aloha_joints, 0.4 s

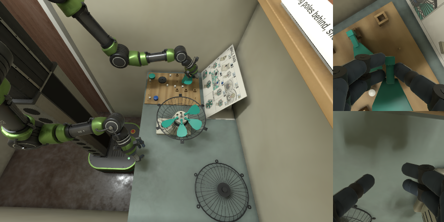R joints -10 -27 125 -40 -79 -83, 374 -239 107, 34 7 -94, -21 98 -1, 34, tips 0 -26 146, 12 25 146, -12 25 147. L joints 5 17 79 12 -56 127, 666 302 100, 18 34 -92, 81 -58 -6, 7, tips 0 14 145, 12 -11 146, -12 -10 146. Torso joints 717. Base. Camera 508 -451 877, -1 51 -86, 100 3 0
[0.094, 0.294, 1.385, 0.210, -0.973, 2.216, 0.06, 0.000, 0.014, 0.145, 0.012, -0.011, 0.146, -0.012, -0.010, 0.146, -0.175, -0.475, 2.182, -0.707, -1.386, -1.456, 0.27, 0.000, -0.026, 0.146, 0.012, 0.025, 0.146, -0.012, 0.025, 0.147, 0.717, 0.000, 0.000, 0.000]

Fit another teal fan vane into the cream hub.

[0.038, 0.210, 1.594, 0.404, -1.189, 1.944, 0.00, 0.000, 0.004, 0.140, 0.012, -0.004, 0.143, -0.012, -0.003, 0.143, -0.175, -0.475, 2.182, -0.707, -1.386, -1.456, 0.27, 0.000, -0.027, 0.145, 0.012, 0.025, 0.147, -0.012, 0.025, 0.147, 0.717, 0.000, 0.000, 0.000]
